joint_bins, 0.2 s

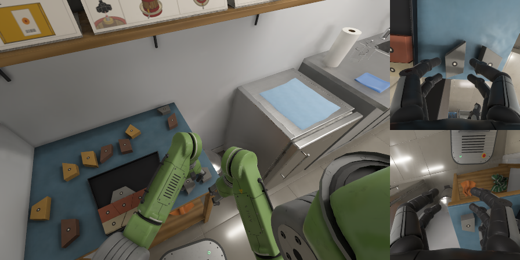R joints -2 -62 65 110 117 151 30, 273 -191 65, 0 0 -100, 0 100 0, 60, tips 18 -38 146, 18 38 147, -18 38 147, -18 -38 147. L joints -43 -23 80 49 130 134 -84, 374 -71 51, 0 1 -100, 23 -97 -1, 53, tips 19 35 147, 18 -34 146, -18 -34 147, -18 35 147. Torso joints 786. Base. Camera 104 -22 726, 59 -17 -79, -28 -96 0

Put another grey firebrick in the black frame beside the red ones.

128 128 128 128 128 128 128 121 128 128 128 128 128 128 128 128 128 128 128 128 128 130 115 131 136 116 136 83 128 121 128 128 134 128 128 134 128 128 121 128 128 128 128 128
